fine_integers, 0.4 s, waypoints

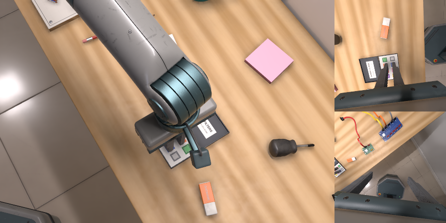R 595 95 1041, 0 0 -100, 0 -100 0, 128. L 516 463 840, 0 0 -100, -71 -71 0, 15. Camera 540 273 1561, -7 33 -94, 97 23 1
59512,9465,104082,31396,-1,-33,12800,51602,46346,83995,29021,-12030,60,1501

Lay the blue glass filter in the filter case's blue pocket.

59501,9464,104101,31407,-1,-17,12800,51928,46113,83875,29141,-11842,13,1501
